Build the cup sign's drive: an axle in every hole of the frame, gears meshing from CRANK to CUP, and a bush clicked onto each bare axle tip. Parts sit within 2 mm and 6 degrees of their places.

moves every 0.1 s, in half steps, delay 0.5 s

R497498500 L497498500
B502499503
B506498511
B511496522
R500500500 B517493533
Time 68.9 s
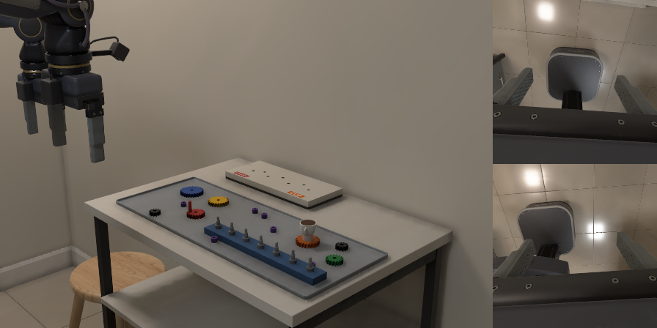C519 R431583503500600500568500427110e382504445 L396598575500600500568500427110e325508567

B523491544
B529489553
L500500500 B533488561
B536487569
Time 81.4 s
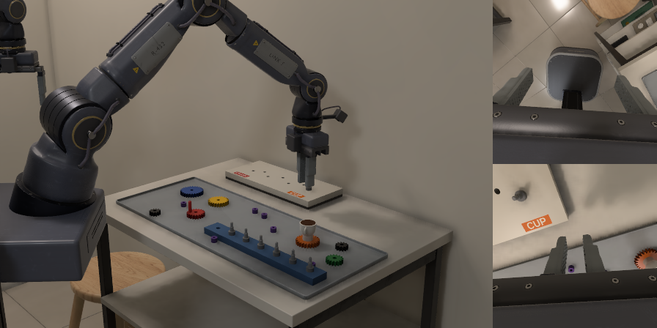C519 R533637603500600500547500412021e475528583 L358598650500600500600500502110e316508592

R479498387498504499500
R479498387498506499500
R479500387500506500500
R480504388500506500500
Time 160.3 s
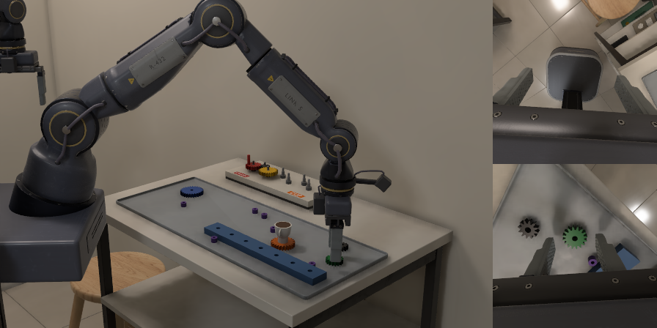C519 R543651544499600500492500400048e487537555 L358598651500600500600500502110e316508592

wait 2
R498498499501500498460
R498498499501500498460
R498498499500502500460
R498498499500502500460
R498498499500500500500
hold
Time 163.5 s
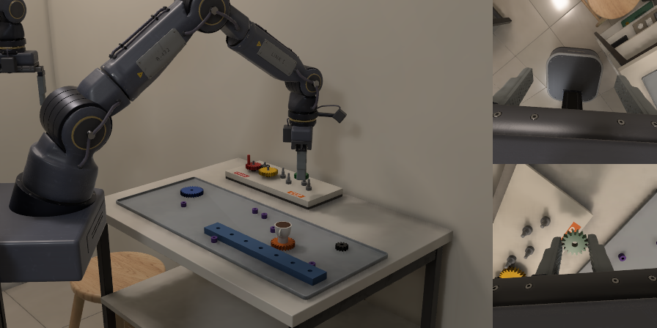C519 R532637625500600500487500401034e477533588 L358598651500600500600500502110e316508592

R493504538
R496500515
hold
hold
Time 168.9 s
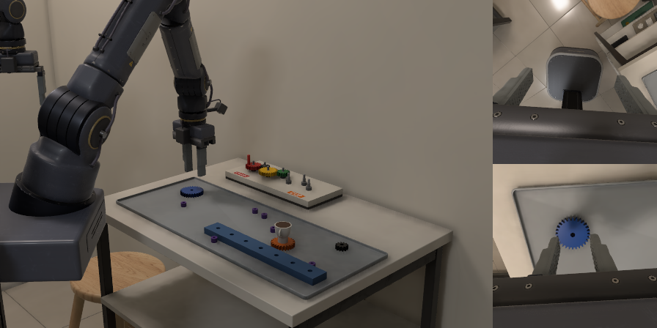C519 R466642641500600500572500430040e457520595 L357598651500600500600500502110e316508592

hold
R498498499500500500532
hold
hold
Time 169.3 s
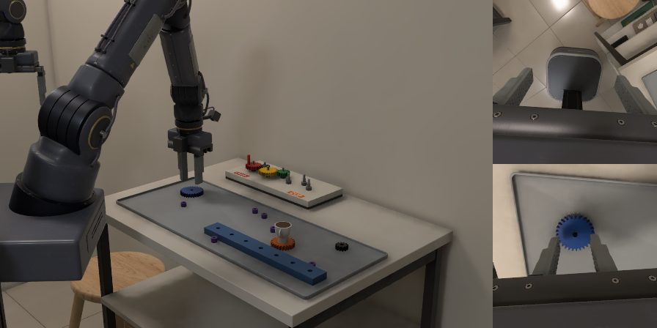C519 R464646640500600500578500438040e458522597 L358598651500600500600500502110e316508592

hold
hold
hold
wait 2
R500500497
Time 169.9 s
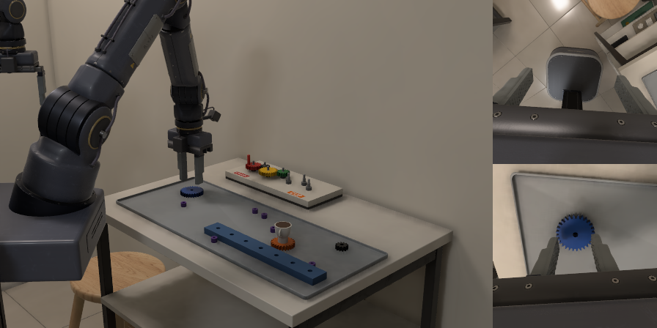C519 R464646640500600500578500438057e458522597 L358598651500600500600500502110e316508592

R500516497500492500500
R500532497500484500500
R498536499500480500500
R497528498500482500500
R497514498
R500502497500496500500
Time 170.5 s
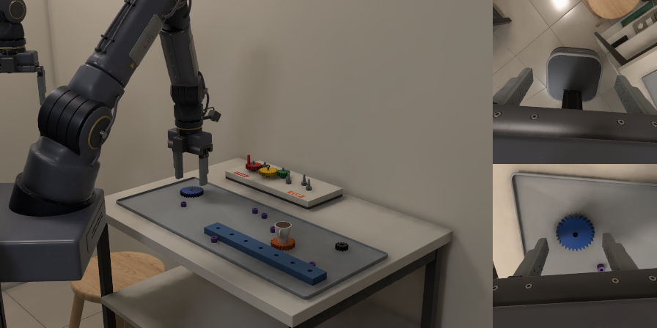C519 R464646640500600500578500438072e458522597 L358598651500600500600500502110e316508592

hold
hold
R498498499501500498460
R498498499501500498460
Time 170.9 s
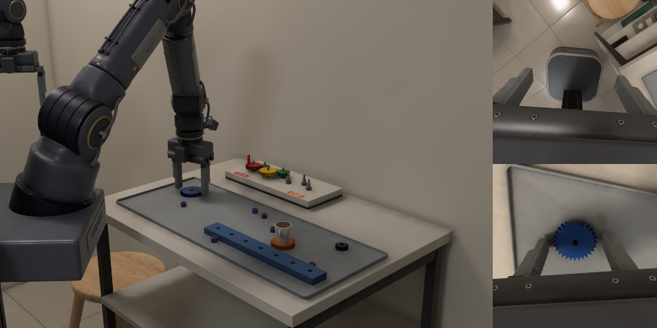C519 R464653640500600500585500448072e460526601 L358598651500600500600500502110e316508592

R497498498500500500460
hold
hold
R498498499500500500460
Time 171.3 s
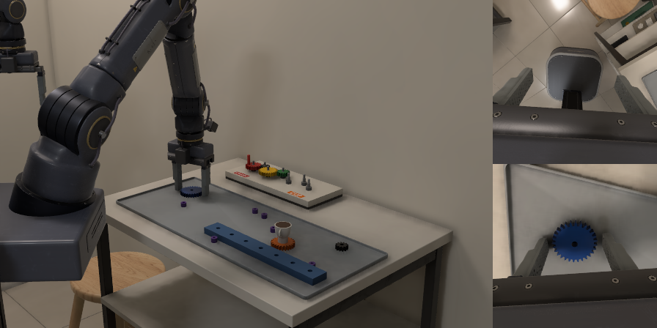C519 R464654640500600499586500449072e460527601 L358598651500600500600500502110e316508592

R498496499500500500490
R498484499500500500490
R501468498500498500490
R510446500500486500500
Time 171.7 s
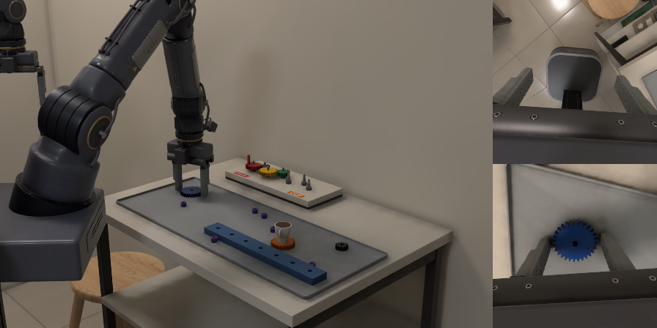C519 R464654640500600500586500449061e460527602 L358598651500600500600500502110e316508592

R523432503500474500500
R549432508502468501500
R576446513500466500500
R596470517500466500500
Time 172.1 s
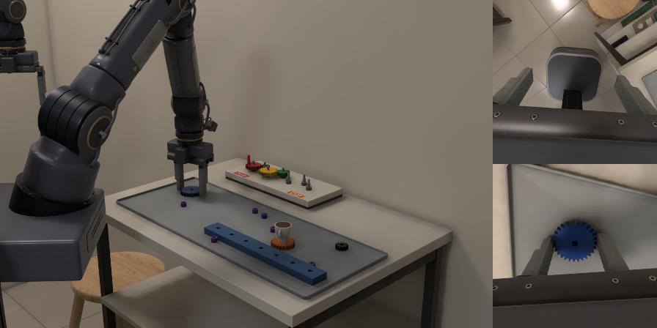C519 R464653640500600499586500449058e460526601 L358598651500600500600500502110e316508592

R602486519501466498500e543532493
R605496518501468498500
R603498517500468500500
R602498519500466500500
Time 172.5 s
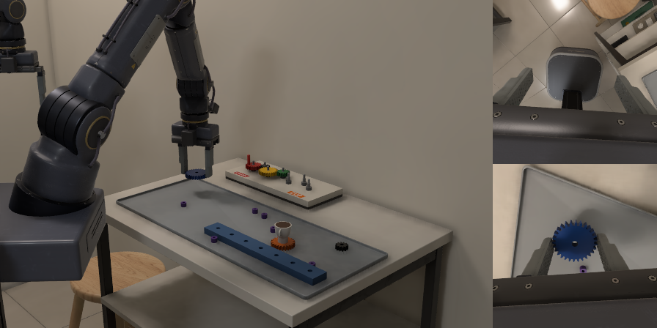C519 R470640641500600500593500463058e461521592 L357598650500600500600500502110e316508592

R603500517501466498500
R596500517501468498500
R592500516501468498500
R573502514501470498500
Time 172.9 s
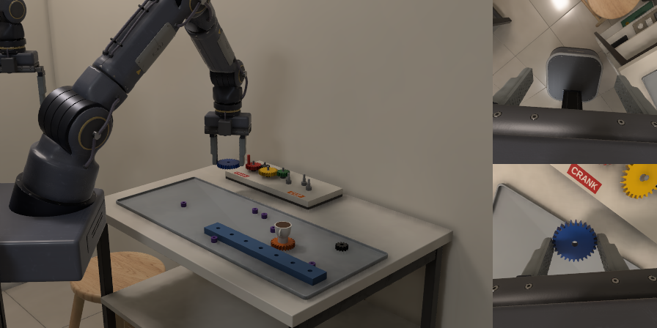C519 R491636645500600500599500486058e469526590 L358598651500600500600500502110e316508592

R549506508501476498500
R526504502501486498500
hold
R498496499
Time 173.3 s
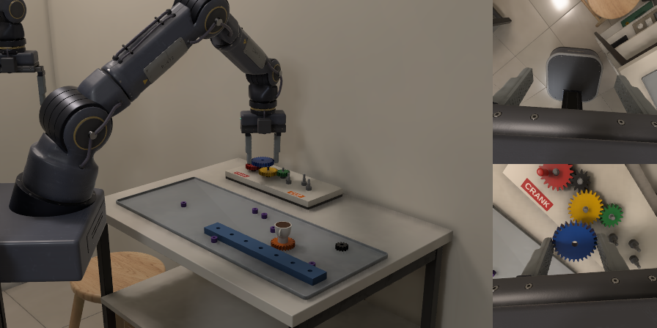C519 R512637649499600500600501510058e477537592 L358598651500600500600500502110e316508592

hold
hold
hold
R502498481
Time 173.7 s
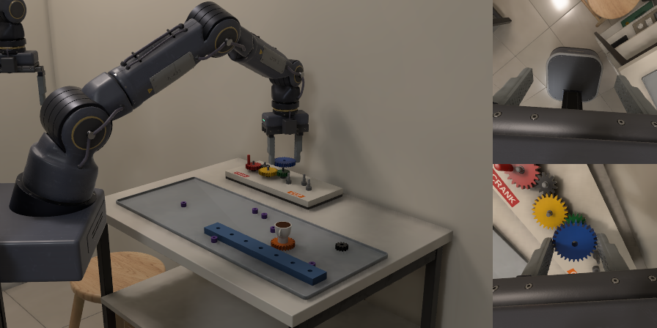C519 R524638651499600500596501527058e482545594 L358598651500600500600500502110e316508592

R507500465
R510502462
R507506472
R504508482
R500512490
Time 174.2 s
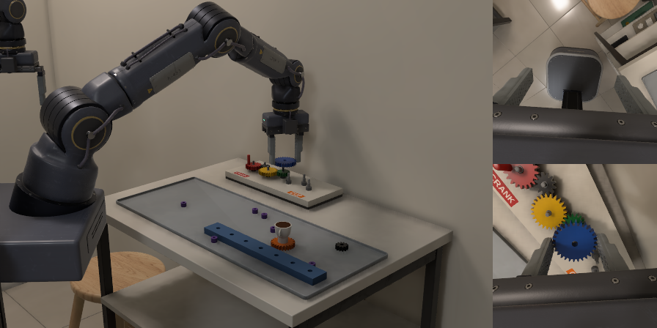C519 R524638651500600500596500527058e482545594 L358598651500600500600500502110e316508592

R499514494
R498518496
R498518499
R498516499
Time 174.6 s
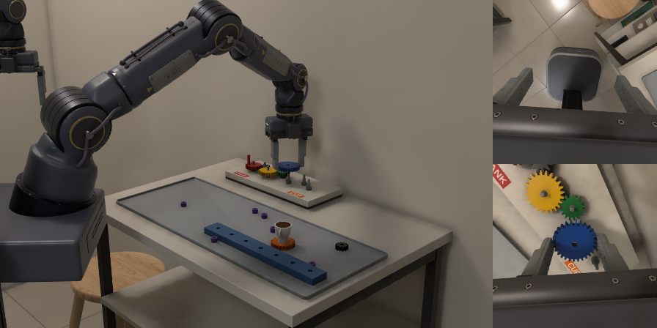C519 R526639645500600500596500527058e483543590 L358598650500600500600500502110e316508592

hold
R497504498
hold
hold
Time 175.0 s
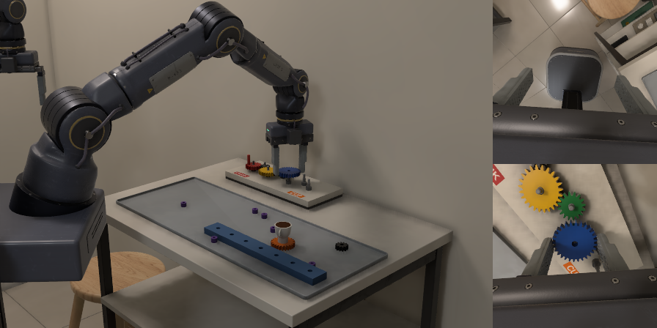C519 R526643644500600500596500527058e484545590 L358598651500600500600500502110e316508592

R497498500
R496494502
R496496502
R497498500
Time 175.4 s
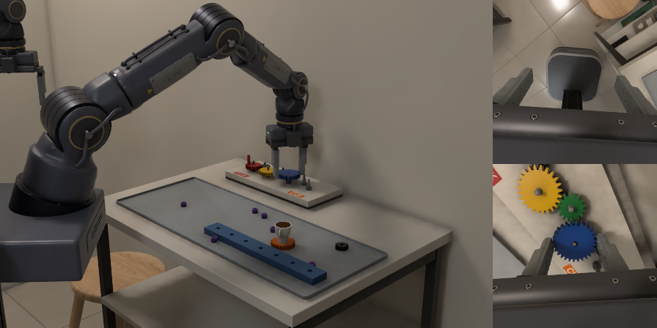C519 R526644644500600500596500527058e484546591 L357598650500600500600500502110e316508592

R498500496
R501502493
R501502488
R501502488
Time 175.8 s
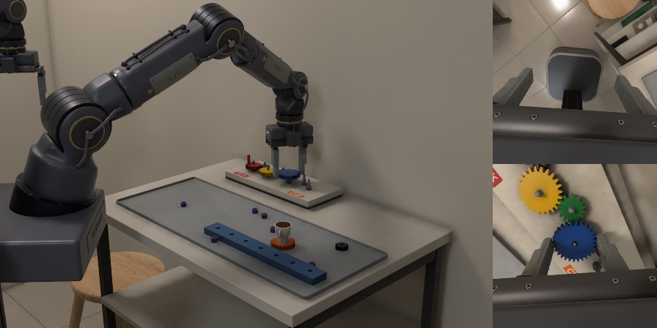C519 R526644644500600500596500527058e484545591 L358598651500600500600500502110e316508592

hold
R498502496
R497502500
R496502505
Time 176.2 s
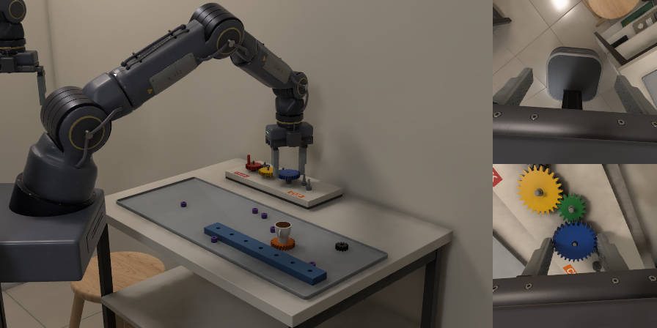C519 R526644644500600500596500527058e484545591 L358598651500600500600500502110e316508592

hold
R497498500
hold
hold
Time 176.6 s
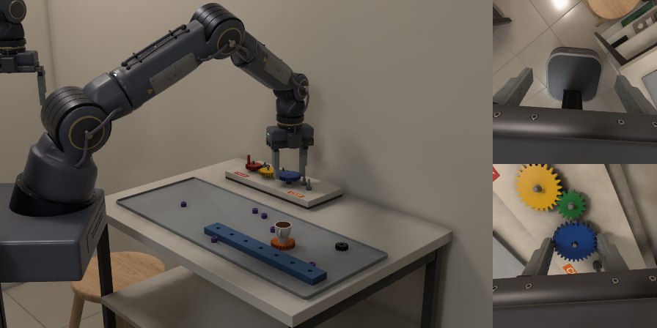C519 R526645643500600500596500527058e484546591 L358598651500600500600500502110e316508592

R498502499
R498508499
hold
hold
hold
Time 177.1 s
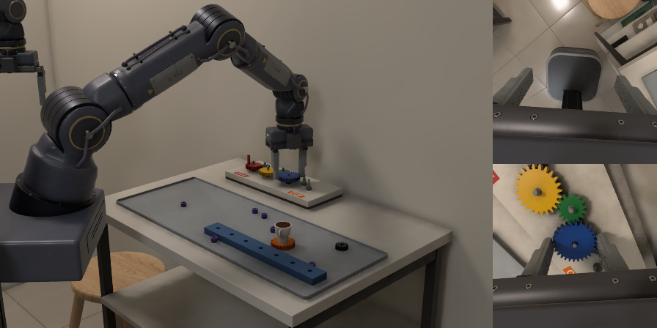C519 R526645644500600500596500527058e484546591 L358598651500600500600500502110e316508592

R498500499500500500510
R498500499500500500506
hold
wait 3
R498482496
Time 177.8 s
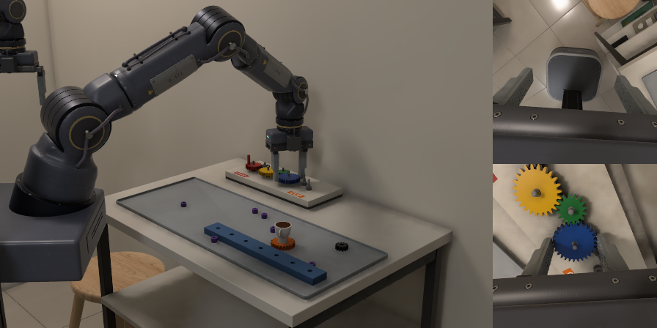C519 R526647644500600500596500527058e484547591 L358598651500600500600500502110e316508592

R498458496
R502446481500508500500
R508456453500522500500
R519470424500534500500
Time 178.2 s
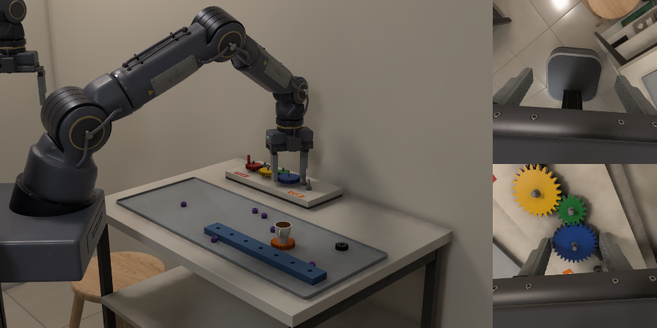C519 R526647644500600500596500527064e484547592 L358598651500600500600500502110e316508592

R525484403500538500500
R527492394500540500500
R526496391500540500500e503476447
R525498393500538500500
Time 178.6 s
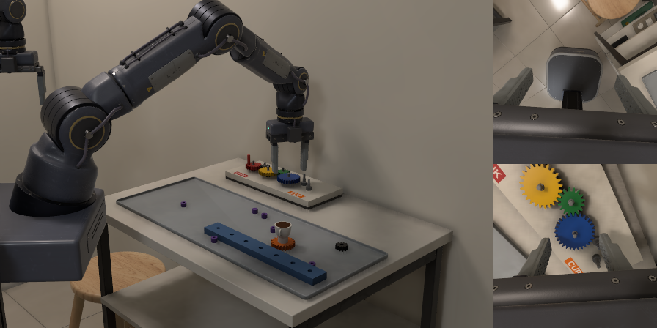C519 R527640642500600500597500523064e483543590 L358598651500600500600500502110e316508592

R526498391500538500500
R525498393500538500500
R528496390500538500500
R525498393500538500500
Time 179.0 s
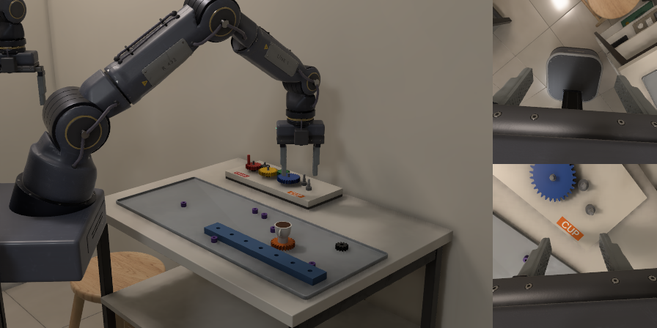C519 R532637622500600500600500496064e482535580 L358598650500600500600500502110e316508592

R526498391500538500500
R526500391500538500500
R526500391500538500500
R525510400500538500500
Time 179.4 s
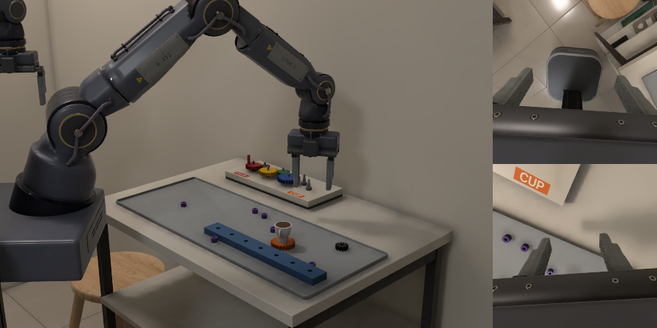C519 R538637600500600500595500468064e482531570 L358598651500600500600500502110e316508592

R523524409500538500500
R518536428498536499500
R509542456498530499500
R502534481500522500500
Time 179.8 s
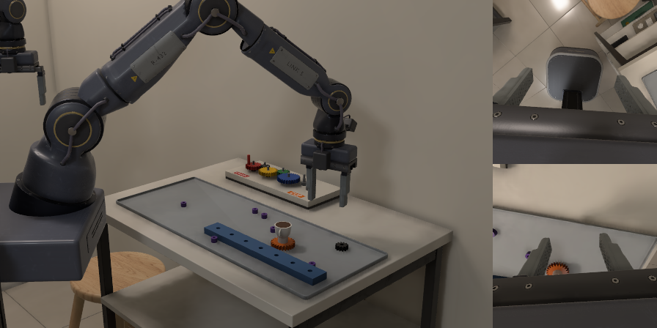C519 R543637577500600501582500443064e483530563 L358598651500600500600500502110e316508592

hold
hold
R498498499
hold
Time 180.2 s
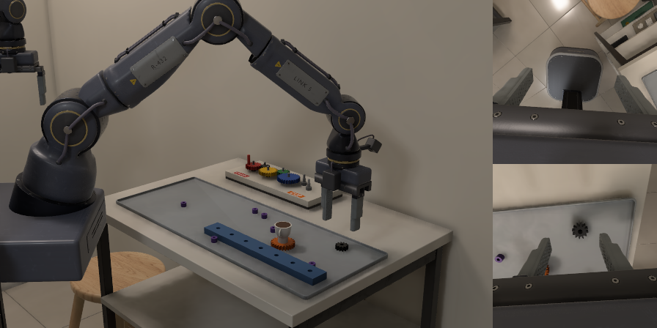C519 R548643560500600500565500424064e486534557 L358598650500600500600500502110e316508592

R498508499500496500476
R498526499500486500500
R500536500500478500500
R500532500500478500500
R498520499500482500500
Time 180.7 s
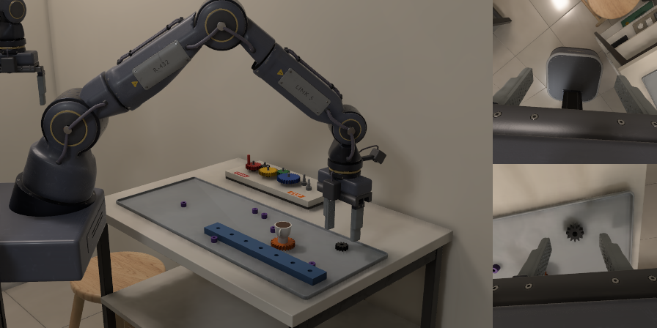C519 R548646559500600500559500419064e488537557 L358598651500600500600500502110e316508592

hold
hold
hold
R498498499501500498460
